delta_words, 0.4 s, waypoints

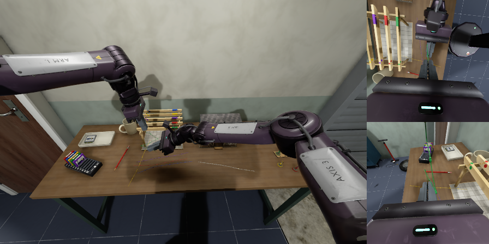R -155 522 432, -87 49 0, 0 0 100, 2. L -163 393 438, 18 98 1, 4 0 -100, 2. Camera 675, 0 64 77, 100 0 0

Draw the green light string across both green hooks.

R right 29 up 3 away 13 tipaway 3 cw 1 tipright 10 open 2 L left 13 down 1 away 10 tipaway 3 tipleft 1 open 2
